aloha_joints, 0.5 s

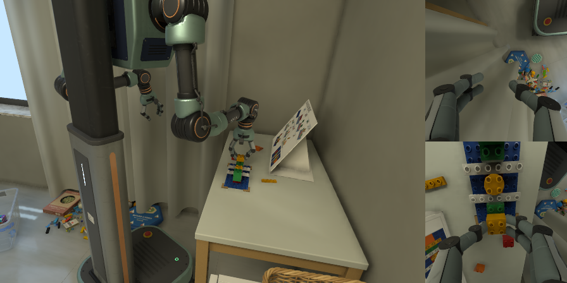R joints -8 9 104 13 -89 -118, 397 -261 69, 10 8 -99, -50 86 1, 25, tips 0 -21 145, 12 22 146, -12 22 147. L joints -30 8 130 0 -80 -1, 333 278 135, 34 9 -94, -94 13 -33, 43, tips 0 31 145, 12 -30 147, -12 -30 147. Torso joints 790. Base. Camera -462 -802 569, 71 58 -40, 66 -75 6
[-0.523, 0.138, 2.271, 0.000, -1.403, -0.023, 0.34, 0.000, 0.031, 0.145, 0.012, -0.030, 0.147, -0.012, -0.030, 0.147, -0.139, 0.149, 1.807, 0.221, -1.558, -2.059, 0.20, 0.000, -0.021, 0.145, 0.012, 0.022, 0.146, -0.012, 0.022, 0.147, 0.790, 0.000, 0.000, 0.000]

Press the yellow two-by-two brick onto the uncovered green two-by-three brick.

[-0.524, 0.138, 2.272, 0.000, -1.402, -0.023, 0.34, 0.000, 0.031, 0.145, 0.012, -0.029, 0.146, -0.012, -0.030, 0.146, -0.150, 0.147, 1.816, 0.218, -1.554, -2.058, 0.09, 0.000, 0.004, 0.134, 0.012, 0.001, 0.139, -0.012, 0.002, 0.140, 0.790, 0.000, 0.000, 0.000]
